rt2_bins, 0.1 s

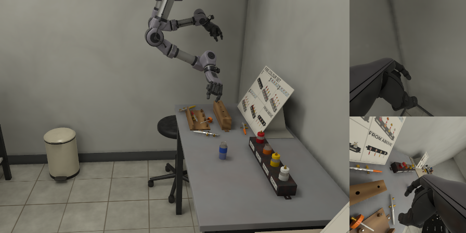R 187 -436 167, -28 -24 -93, 41 -90 11, 28, tips 15 17 124, 23 76 126, 5 43 74, -11 40 66, -27 37 59. L 388 302 321, 36 -30 -88, -64 -77 0, 28, tips 15 -17 125, 23 -76 126, 5 -43 74, -11 -40 66, -27 -38 59. Base. Camera -216 -2075 826, 11 90 -42, 99 -12 1

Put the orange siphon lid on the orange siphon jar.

0 128 128 128 128 128 128 181 128 128 128 128 128 128 128 128 128 128 128 128 128 128 128 128 128 128 128 128 128 181 128 128 128 128 128 128 128 128 128 128 128 128 128 128 128 129 132 127
